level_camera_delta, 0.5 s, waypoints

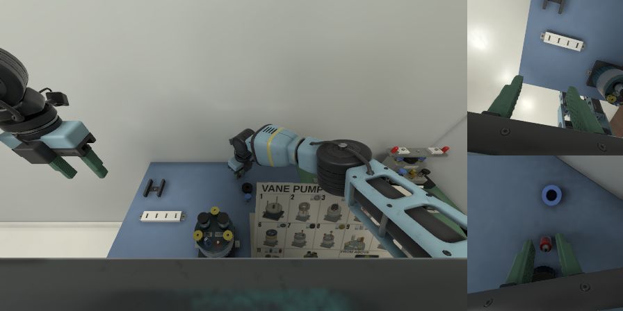R 27 595 461, -7 100 7, 74 0 68, 30. L -331 293 233, 0 100 0, 100 0 2, 60. Base. Head 0 46. Camera 622, 0 72 70, 100 0 0

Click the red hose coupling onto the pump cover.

R500500499500499500470 L500500500 B500500500 E500497
